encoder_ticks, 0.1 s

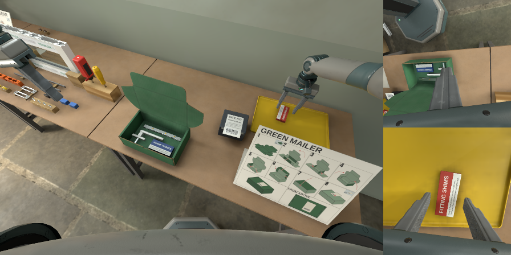R joints 78 43 -108 55 98 -63 40, 702 -482 52, 0 -1 -100, 48 88 -1, 68. L joints 80 71 -69 103 107 -98 11, 511 420 338, -12 -28 -95, 38 87 -31, 0. Torso joints 806. Base. Head 0 56. Camera 127 0 738, 55 0 -83, 0 -100 0
2932,2538,822,2673,3158,1326,2506,68,2954,2858,1258,3218,3264,935,2169,0,806,0,0,2048,2047,2686

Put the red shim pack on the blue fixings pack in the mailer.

2895,2516,825,2631,3164,1354,2486,68,2954,2858,1257,3217,3264,935,2168,0,806,0,0,2048,2047,2685
